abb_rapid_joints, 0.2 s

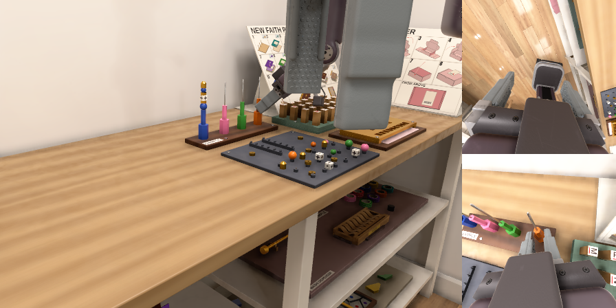R joints 70 68 21 86 -42 -42 4, 318 -617 57, 60 -38 -70, -53 -85 0, 22. L joints 1 27 24 92 0 38 -1, 470 197 254, 0 0 -100, 0 -100 0, 94. Torso joints 841. Base. Camera 576 457 303, -15 -93 -33, -99 15 3
T_ROB_R: MoveAbsJ [70.4,68.3,20.8,86.1,-41.7,-41.6,4.2], vmax, fine, tool0;
T_ROB_R: g_MoveTo 21.6;
T_ROB_L: MoveAbsJ [1.4,26.7,24.0,91.7,0.0,37.6,-1.4], vmax, fine, tool0;
T_ROB_L: g_MoveTo 94.0;
Set_torso [840.7];
Set_base [0.0,0.0,0.0];

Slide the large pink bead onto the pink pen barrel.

T_ROB_R: MoveAbsJ [72.1,66.1,22.5,89.0,-41.7,-43.4,2.0], vmax, fine, tool0;
T_ROB_R: g_MoveTo 24.6;
T_ROB_L: MoveAbsJ [1.4,26.7,24.0,91.7,0.1,37.6,-1.5], vmax, fine, tool0;
Set_base [0.0,0.1,0.0];
